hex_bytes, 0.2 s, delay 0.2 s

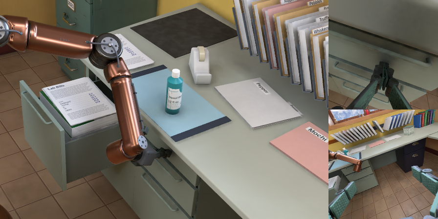R -429 918 932, 87 35 35, 38 -1 -93, 138. L 105 1332 1586, 64 49 60, 68 2 -74, 0. Camera 1942, 4 58 81, 100 -7 0

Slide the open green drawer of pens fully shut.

8008007FF8008008000007797E36648087F77FFB0F
